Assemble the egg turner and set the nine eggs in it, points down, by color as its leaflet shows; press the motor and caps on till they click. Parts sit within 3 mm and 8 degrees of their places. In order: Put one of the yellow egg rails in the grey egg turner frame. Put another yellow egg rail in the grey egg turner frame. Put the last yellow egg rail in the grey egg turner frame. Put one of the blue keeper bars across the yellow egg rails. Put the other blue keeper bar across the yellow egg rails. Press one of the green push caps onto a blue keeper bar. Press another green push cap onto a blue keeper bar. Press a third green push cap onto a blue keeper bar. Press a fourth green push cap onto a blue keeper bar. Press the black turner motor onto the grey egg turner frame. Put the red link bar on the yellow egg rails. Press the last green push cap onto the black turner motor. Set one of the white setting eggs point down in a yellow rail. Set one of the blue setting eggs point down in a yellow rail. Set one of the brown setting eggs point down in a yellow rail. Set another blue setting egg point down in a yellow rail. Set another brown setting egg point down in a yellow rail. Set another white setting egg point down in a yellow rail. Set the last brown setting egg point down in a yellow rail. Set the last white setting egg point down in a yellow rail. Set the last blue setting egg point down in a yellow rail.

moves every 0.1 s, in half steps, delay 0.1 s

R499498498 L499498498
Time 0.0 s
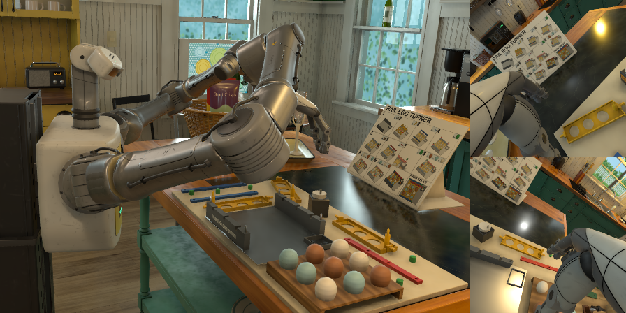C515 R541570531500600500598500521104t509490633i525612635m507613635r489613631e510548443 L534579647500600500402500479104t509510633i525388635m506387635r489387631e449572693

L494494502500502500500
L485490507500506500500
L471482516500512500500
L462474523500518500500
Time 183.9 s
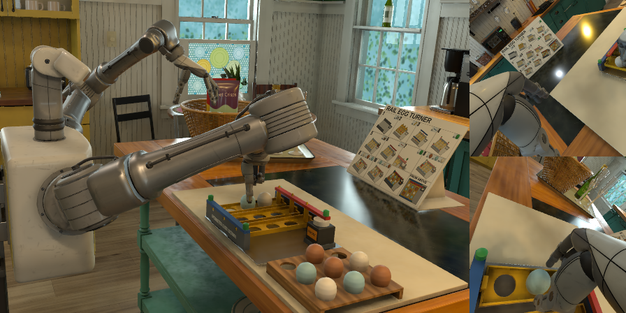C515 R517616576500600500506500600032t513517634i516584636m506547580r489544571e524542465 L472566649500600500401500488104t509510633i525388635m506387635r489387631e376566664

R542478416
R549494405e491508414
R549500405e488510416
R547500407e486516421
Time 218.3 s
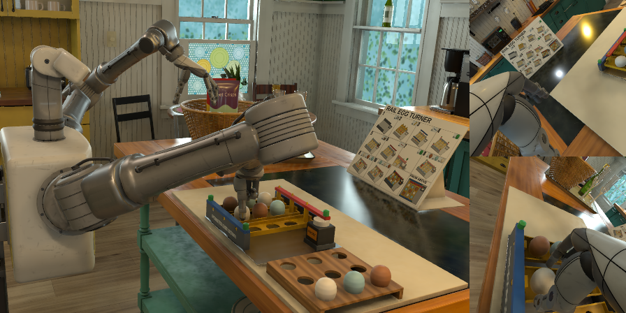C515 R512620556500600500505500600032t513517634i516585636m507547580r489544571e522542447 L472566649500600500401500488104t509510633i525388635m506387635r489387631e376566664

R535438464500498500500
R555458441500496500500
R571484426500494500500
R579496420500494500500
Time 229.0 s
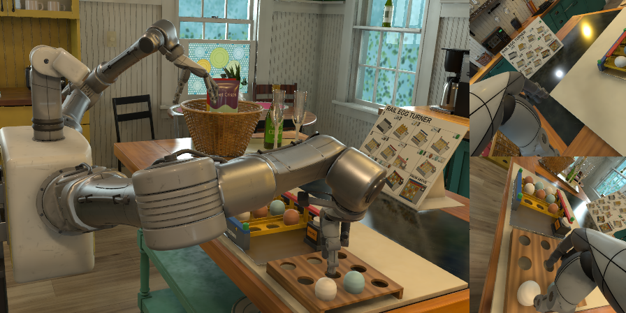C515 R553612469500600500505500600033t513517634i517585636m507547580r489544571e488554390 L472566649500600500401500488104t509510633i525388635m506387635r489387631e376566664

R499518496
R499504498500500500500
hold
R497498500
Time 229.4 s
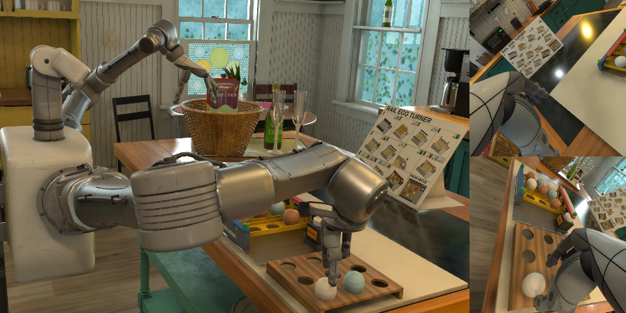C515 R553615467500600500505500600033t513517634i517585636m507547580r489544571e487555389 L472566649500600500401500488104t509510633i525388635m506387635r489387631e377566664

hold
hold
hold
R498498501
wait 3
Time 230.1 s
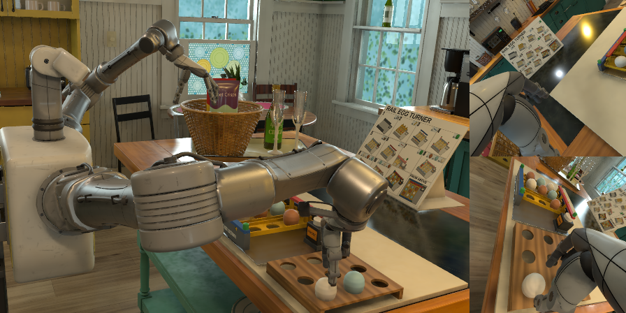C515 R553615468500600500505500600033t513517634i517585636m507547580r489544571e487555389 L472566649500600500401500488104t509510633i525388635m506387635r489387631e377566664

R494516499
R493534501
R494540499
R497536500
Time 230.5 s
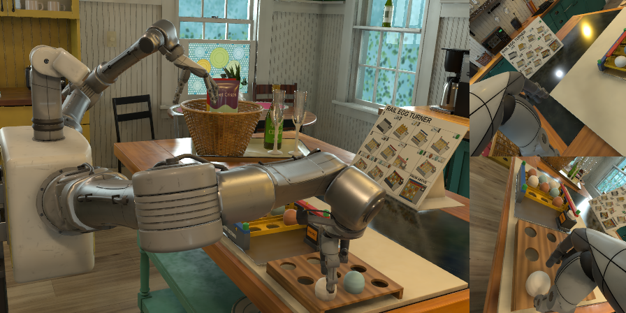C515 R553620468500600500505500600033t513517634i517585636m507547580r489544571e487555389 L472566649500600500401500488104t509510633i525388635m506387635r489387631e377566664

R499520498
hold
R497498500
Rt500501500i500498500
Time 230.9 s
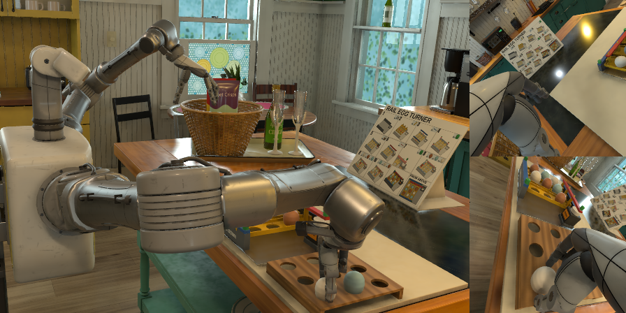C515 R553624468500600500505500600033t513517634i517585636m507547580r489544571e488556389 L472566649500600500401500488104t509510633i525388635m506387635r489387631e377566664

Rt501504500i500494500
hold
Rt501504500i500494500
Rt501504500i500494500
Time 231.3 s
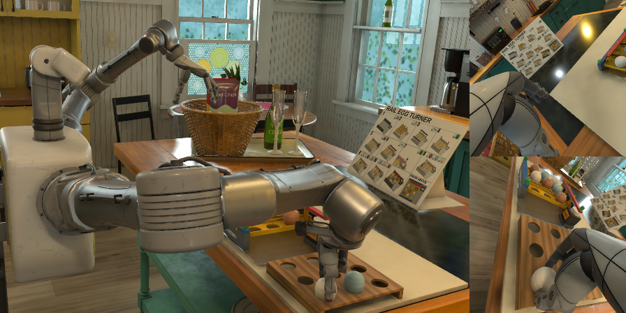C515 R553624468500600500505500600027t514520634i517579636m507547580r489544571e488556389 L472566649500600500401500488104t509510633i525388635m506387635r489387631e377566664

Ri500494500
Rt500502500i500496499
Rt500507499i501491498m500500498r500500498
Rt501513497i502486496m500500496r500500497
Rt501515497i502486496r500500497
